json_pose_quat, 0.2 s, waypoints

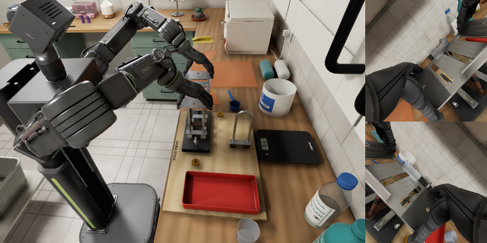R 495 -8 1135, 8 2 -100, 99 8 8, 81, tips 13 -17 100, 17 94 101, 3 89 105, -11 89 102, -24 86 87. L 507 179 1135, 7 -1 -100, -98 20 -7, 81, tips 13 16 100, 18 -95 101, 3 -89 105, -11 -90 102, -24 -86 87. Base. Camera 511 -586 1601, -8 73 -68, 100 6 -6
{"right": {"position": [0.495, -0.008, 1.135], "rotation": [0.025, 0.679, 0.733, 0.034], "gripper": 0.081, "thumb": [0.013, -0.017, 0.100], "index": [0.017, 0.094, 0.101], "middle": [0.003, 0.089, 0.105], "ring": [-0.011, 0.089, 0.102], "little": [-0.024, 0.086, 0.087]}, "left": {"position": [0.507, 0.179, 1.135], "rotation": [0.024, -0.631, 0.775, -0.028], "gripper": 0.081, "thumb": [0.013, 0.016, 0.100], "index": [0.018, -0.095, 0.101], "middle": [0.003, -0.089, 0.105], "ring": [-0.011, -0.090, 0.102], "little": [-0.024, -0.086, 0.087]}, "base": [0.000, 0.000, 0.000]}

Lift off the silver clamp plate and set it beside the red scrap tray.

{"right": {"position": [0.494, -0.040, 1.143], "rotation": [0.025, 0.678, 0.733, 0.033], "thumb": [0.010, -0.005, 0.102], "index": [0.017, 0.077, 0.106], "middle": [0.004, 0.078, 0.106], "ring": [-0.010, 0.081, 0.104]}, "left": {"position": [0.506, 0.146, 1.143], "rotation": [0.025, -0.631, 0.775, -0.027], "gripper": 0.080, "thumb": [0.010, 0.005, 0.102], "index": [0.018, -0.077, 0.105], "middle": [0.004, -0.079, 0.106], "ring": [-0.010, -0.082, 0.104], "little": [-0.024, -0.087, 0.087]}}
